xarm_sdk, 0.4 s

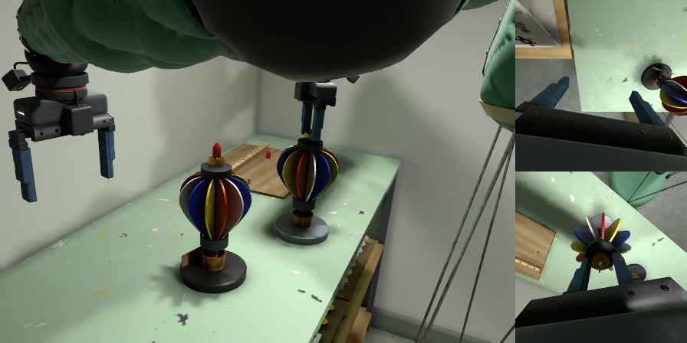R 520 45 264, 0 0 -100, -86 52 0, 40. L 579 620 291, 0 0 -100, 0 -100 0, 110. Base. Camera 14 948 547, 55 -76 -35, -80 -60 6
right.set_servo_cartesian([520.4, 45.4, 264.5, -179.9, 0.2, -121.1])
right.set_gripper_position(309)
left.set_servo_cartesian([578.7, 620.3, 290.7, 179.8, 0.3, -0.2])
left.set_gripper_position(850)
base.move(0.0, 0.0, 0.0)

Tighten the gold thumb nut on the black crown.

right.set_servo_cartesian([520.4, 45.8, 265.3, -179.8, 0.0, -103.1])
right.set_gripper_position(0)
left.set_servo_cartesian([578.7, 620.3, 290.8, 179.8, 0.3, -0.2])
